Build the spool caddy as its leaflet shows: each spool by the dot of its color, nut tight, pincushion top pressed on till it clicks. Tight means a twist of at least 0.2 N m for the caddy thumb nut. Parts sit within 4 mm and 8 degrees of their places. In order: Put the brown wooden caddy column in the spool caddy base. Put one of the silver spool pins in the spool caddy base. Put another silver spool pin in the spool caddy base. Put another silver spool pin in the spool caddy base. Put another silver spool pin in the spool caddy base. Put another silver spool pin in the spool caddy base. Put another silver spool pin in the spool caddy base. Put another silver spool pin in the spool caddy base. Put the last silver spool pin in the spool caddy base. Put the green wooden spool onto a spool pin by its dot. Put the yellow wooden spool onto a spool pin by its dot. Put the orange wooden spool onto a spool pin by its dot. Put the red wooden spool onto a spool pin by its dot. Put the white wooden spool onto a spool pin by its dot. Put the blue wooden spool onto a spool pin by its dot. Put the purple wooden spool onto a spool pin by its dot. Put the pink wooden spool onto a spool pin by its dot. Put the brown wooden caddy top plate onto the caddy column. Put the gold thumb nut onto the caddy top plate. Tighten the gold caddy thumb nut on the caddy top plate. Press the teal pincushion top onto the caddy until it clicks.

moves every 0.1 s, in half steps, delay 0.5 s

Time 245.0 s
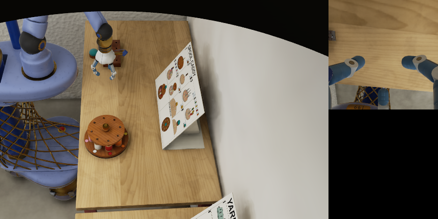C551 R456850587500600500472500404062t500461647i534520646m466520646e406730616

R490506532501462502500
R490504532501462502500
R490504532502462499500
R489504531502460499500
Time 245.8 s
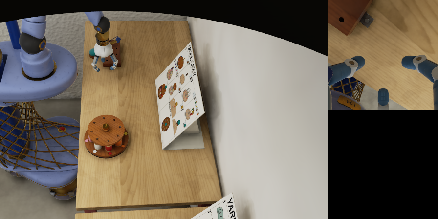C551 R452852601500600499528499404062t500461647i534520646m466520646e401728613

R486504534500462500500
R484504535500462500500
R484506535500462500500
R486506534501462502500e493502508
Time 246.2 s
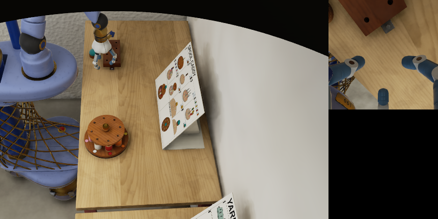C551 R449853607500600499551499414062t500461647i534520646m466520646e399727612

R484504535503462501500e493502508
R483506538502462499500e495500507
R483506538500462500500
R483506538500464500500
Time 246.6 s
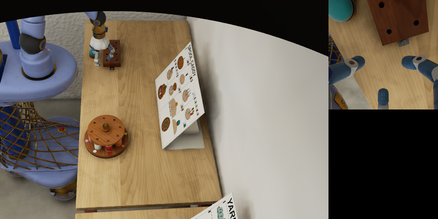C551 R446855614500600499573499432062t500461647i534520646m466520646e398727613

R482506540500462500500
R481506541500462500500
R480506544501462502500
R477508548501462502500
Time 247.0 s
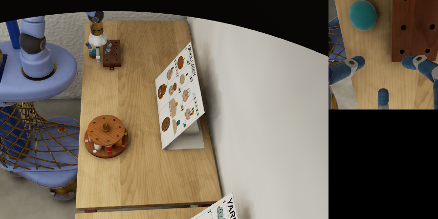C551 R443856622500600500591500459062t500461647i534520646m466520646e397727614

R478508549502466499500
R481506541502476499500
R486504530501488502500
R493502517
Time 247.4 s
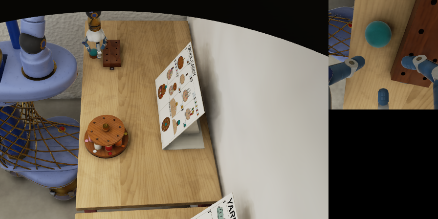C551 R439858631500600499599500485062t500461647i534520646m466520646e396728617

hold
hold
hold
hold
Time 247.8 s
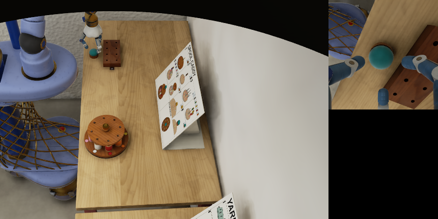C551 R435859640501600500600499506062t500461647i534520646m466520646e395729620

hold
R500502500
hold
R500500500
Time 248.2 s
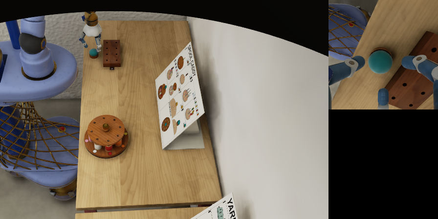C551 R435859642500600500600500507062t500461647i534520646m466520646e395729621

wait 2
R495516496
R492534493
R495546494
R499546498t500503500i498499500m502499500
R500538500t500505500i496497500m504498500
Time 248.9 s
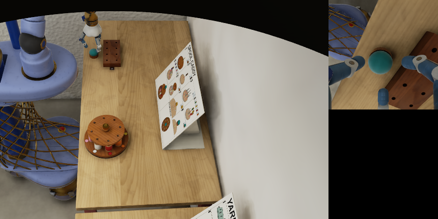C551 R435860642500600500600500507062t500461647i534520646m466520646e395729621

R500526500t500505500
R499514498t500505500i496498500m504498500
Rt500505500i496498500m504497500
Rt500505500i496498500m504497500
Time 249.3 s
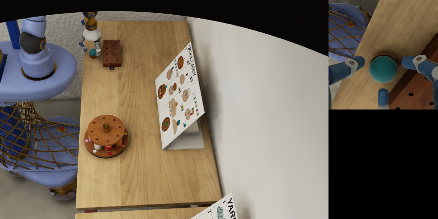C551 R433867641500600500600501507062t500461647i534520646m466520646e398732624

Rt500505500i496498500m504498500
Rt500505500i496498500m504498500
Rt500504498i495497498m506497498
Rt500512495i484491493m516490493
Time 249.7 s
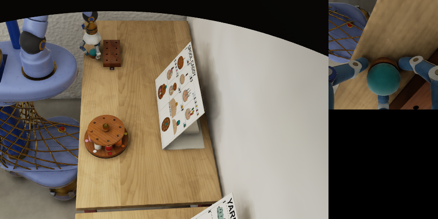C551 R433872641499600500600501507051t500467647i529517646m471517646e403735627

R502498499t500520491i475485487m525485487
R504486494t500521491i474485486m527484486
R507472483
R514466457500502500500
R524466429499506498500
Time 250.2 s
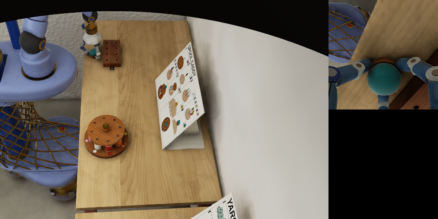C551 R433872641500600500600500507044t500472647i527516647m473516647e403735627

R532468409500508500500i474487487
R536470399500508500500e507478447
R537472396498510501500e507484452
R538474395497512499500
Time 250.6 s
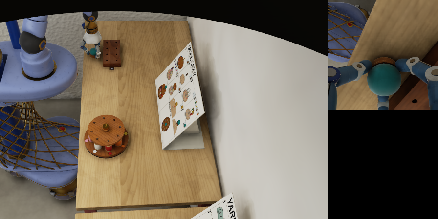C551 R434869639500600500600500508041t500473646i525514646m474515646e401733625

R539474392497512499500
R539474392498512501500
R537474393498512501500
R537476393497512499500
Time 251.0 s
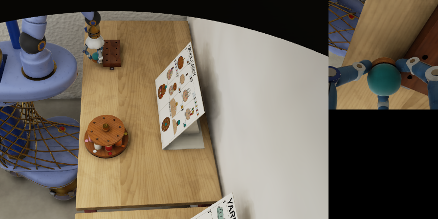C551 R440862622500600501600500503041t500473646i525514646m474515646e402728613

R537476393497512499500
R539474392497512499500
R538474395498514501500
R537474393498514501500e533512485
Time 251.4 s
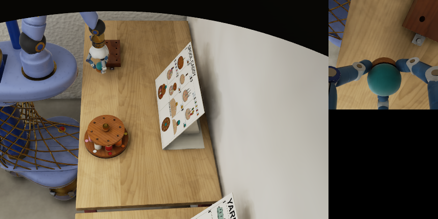C551 R448857599500600501600500494041t500473646i525514646m474515646e404725602

R535474392497512499500e537514484
R530476392497512499500
R525476391497512499500
R520474389498512501500
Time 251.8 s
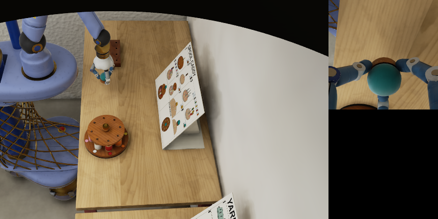C551 R455851577500600501599500485041t500473646i525514646m474515646e408725594

R511474389498512501500
R504476390497510499500
R496476392497510499500
R491478395499508498500
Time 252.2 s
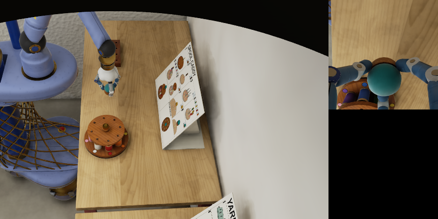C551 R462846554500600501597500476041t500473646i525514646m474515646e415727590

R488484407499506498500
R489494425498506501500
R492504450e520518478
R496512471e516514487
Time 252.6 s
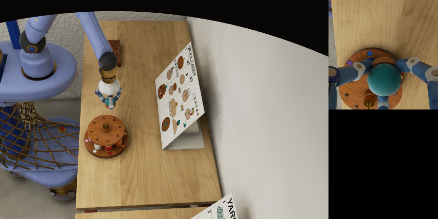C551 R465841533499600501595501469041t500473646i525514646m474515646e422731581

R498510487499500498500e508508494
hold
hold
hold
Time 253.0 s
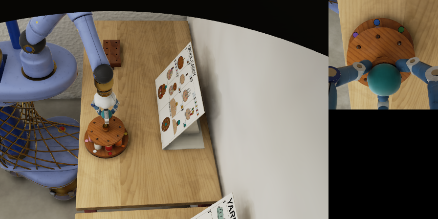C551 R462837511500600501593501463041t500473646i525514646m474515646e426735571

R502508504i474488487
R501516506
R501516506
R499512503
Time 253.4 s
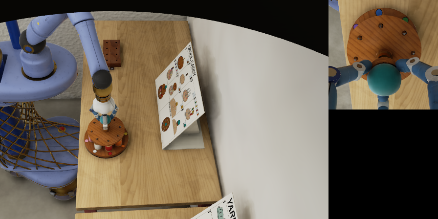C551 R462839507500600500593500462041t500473646i525514646m474515646e429737569

R498510501
R500510500
hold
hold
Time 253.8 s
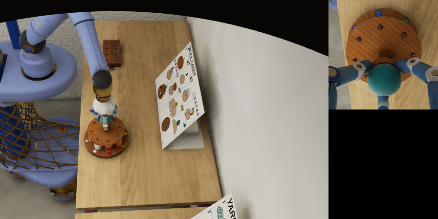C551 R462841507500600500593500462041t500473646i525515646m474515646e429737569

hold
R501504502
R501508502
R500512500
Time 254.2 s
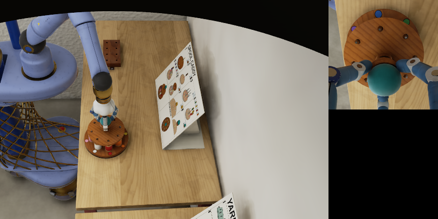C551 R462843508500600500593500462041t500473646i525515646m474515646e430738569

R500512500
R500512500i475487488m528486486
R500514500
hold
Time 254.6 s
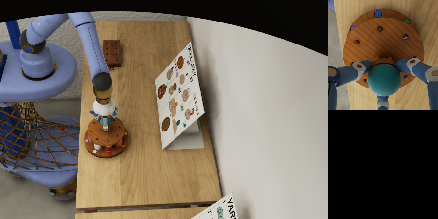C551 R462844508500600500593500462041t500473646i524515646m474514646e430738569

hold
R503506501
R501500502
R501498502
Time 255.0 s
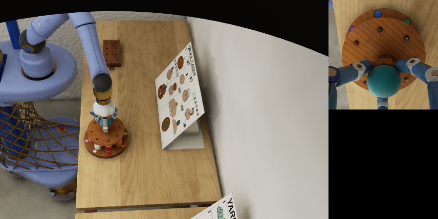C551 R462845508500600500593500462041t500473646i524515645m473514646e431738569

R501498502
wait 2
R503498501
R503496501
Rt500519492m529487486
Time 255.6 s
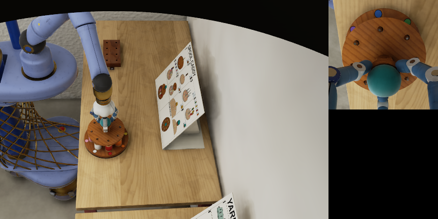C551 R462845508500600500593500462041t500473646i524515645m473515646e430738569

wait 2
R501498502t500510496i487494495m515493494
R501500502t500500499i499500500m500499500
Rt500499500i501500500m499500500
Rt500499500i501501500m499501500
Rt500498500i502501500
Rt500498500i502501500m499501500
Rt500494500i505502500m497503500
Rm497504500
Rm498502500
R500498500t500498501i502501501m501500500
R500484500m501499500
R500468500
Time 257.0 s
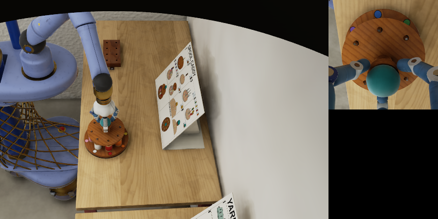C551 R462844508500600500593500462048t500469646i527516646m470516647e430738569

R500454500
R498450501
R488454511
R475460522
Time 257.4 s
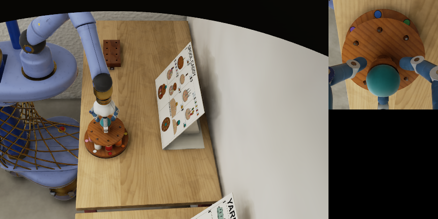C551 R462844508500600500593500462056t500464646i531518646m467519647e430738569

R462460535
R452460542t500498500i502501500m498501500
R453466544t500492500i507504500m494504500
R458474537t500489500i510505500m490506500
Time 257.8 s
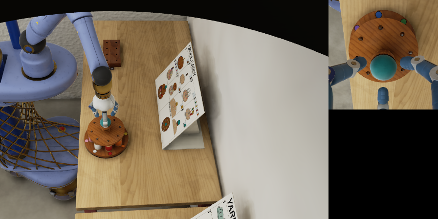C551 R461835508500600500593500462057t500464647i532518647m468518647e426735571

R470482529m492505500
R481488519
R489494510
Ri501501500
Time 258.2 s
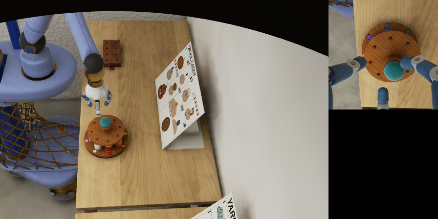C551 R453826516501600500593499462059t500463647i532519647m467518647e415727576

hold
hold
hold
hold
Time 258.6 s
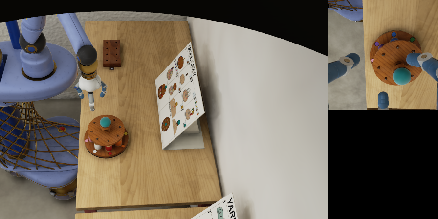C551 R447823521500600500593499462078t500453647i541523647m459524647e404723578

hold
hold
hold
hold
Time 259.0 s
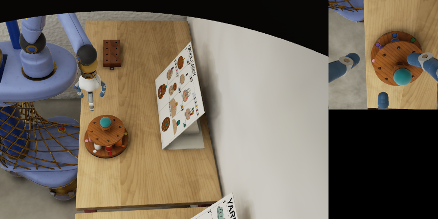C551 R447823521500600500593500462079t500453647i542524647m459524647e403723578

hold
hold
hold
hold
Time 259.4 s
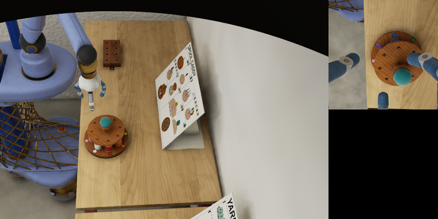C551 R447823521500600500593500462079t500453647i542524647m459524647e403723578

hold
hold
hold
hold
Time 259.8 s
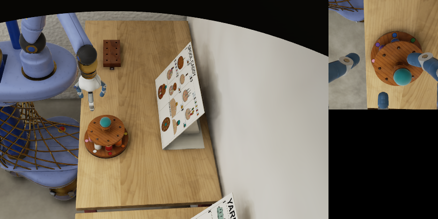C551 R447823521500600500593500462079t500453647i542524647m459524647e403723578

done
